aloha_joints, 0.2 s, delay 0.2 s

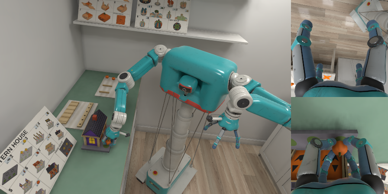R joints 61 23 -66 57 -130 80 -124, 576 -206 51, 17 -23 -96, 97 -13 21, 27, tips 0 -19 123, 19 0 123, 0 22 123, -21 0 123. L joints 67 77 -42 116 -78 106 -33, 385 327 364, 0 0 -100, 0 -100 0, 126, tips 0 73 123, 73 0 123, 0 -73 123, -73 0 123. Torso joints 555. Base. Camera 1056 384 934, -66 -48 -58, -64 76 10
[1.165, 1.340, -0.729, 2.032, -1.356, 1.847, -0.584, 1.00, 0.000, 0.073, 0.123, 0.073, 0.000, 0.123, 0.000, -0.073, 0.123, -0.073, 0.000, 0.123, 1.063, 0.410, -1.149, 1.000, -2.263, 1.397, -2.172, 0.22, 0.000, -0.019, 0.123, 0.019, 0.000, 0.123, 0.000, 0.022, 0.123, -0.021, 0.000, 0.123, 0.555, 0.000, 0.000, 0.000]

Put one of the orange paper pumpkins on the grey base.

[1.165, 1.340, -0.729, 2.032, -1.356, 1.847, -0.584, 1.00, 0.000, 0.073, 0.123, 0.073, 0.000, 0.123, 0.000, -0.073, 0.123, -0.073, 0.000, 0.123, 1.053, 0.401, -1.156, 0.981, -2.268, 1.375, -2.173, 0.10, 0.000, -0.011, 0.120, 0.008, 0.001, 0.118, 0.002, 0.010, 0.118, -0.011, 0.001, 0.119, 0.555, 0.000, 0.000, 0.000]
